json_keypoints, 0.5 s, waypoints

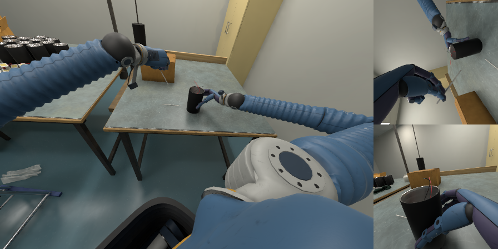R 471 -637 70, 64 52 -57, 70 -70 15, 92, tips 15 -15 141, 23 93 142, 6 90 142, -11 85 137. L 596 -446 275, 65 -57 -51, 58 80 -14, 0, tips 15 -34 144, 24 -46 142, 6 -45 142, -9 -33 66. Camera 119 -71 506, 41 -58 -70, -74 -66 12
{"right": {"points": [394.3, -699.2, 137.9, 432.0, -598.2, 61.0, 510.3, -676.4, 78.2], "thumb": [14.6, -15.1, 141.0], "index": [23.1, 93.4, 142.0], "middle": [6.4, 90.2, 141.9], "ring": [-10.8, 85.0, 137.5]}, "left": {"points": [517.9, -377.8, 335.5, 601.8, -437.6, 273.2, 590.2, -453.6, 276.1], "thumb": [15.0, -33.7, 143.8], "index": [23.7, -46.4, 141.6], "middle": [6.3, -45.1, 142.1], "ring": [-8.7, -32.7, 65.8]}}

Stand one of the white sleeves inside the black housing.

{"right": {"points": [394.6, -699.3, 138.0, 437.5, -603.4, 62.3, 505.4, -671.3, 77.2], "thumb": [14.9, -10.6, 142.1], "index": [22.9, 89.2, 141.9], "middle": [6.4, 89.4, 141.9], "ring": [-10.8, 84.8, 137.5]}, "left": {"points": [441.0, -463.5, 280.8, 512.3, -559.2, 264.5, 495.2, -569.4, 262.2], "thumb": [14.8, -35.3, 143.7], "index": [23.3, -45.6, 141.4], "middle": [6.2, -43.3, 141.1], "ring": [-8.7, -32.7, 65.9]}}
